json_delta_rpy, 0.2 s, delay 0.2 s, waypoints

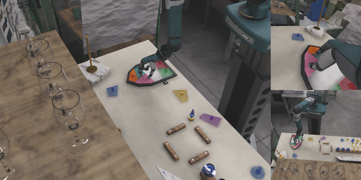R 528 -144 46, 31 27 -91, 65 -76 0, 18, tips 15 23 124, 15 68 125, 7 44 67. Camera 989 911 1151, -24 -64 -73, -93 37 -1

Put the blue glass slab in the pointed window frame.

{"arm": {"position": {"x": 130.0, "y": 2.2, "z": 30.0}, "rotation": {"roll": 10.2, "pitch": -12.3, "yaw": -8.6}, "grip": 0.17, "thumb": {"thumb_x": 0.0, "thumb_y": 1.3, "thumb_z": 0.0}, "index": {"index_x": 0.0, "index_y": 0.8, "index_z": 0.0}, "middle": {"middle_x": -0.7, "middle_y": -0.5, "middle_z": 6.4}}}
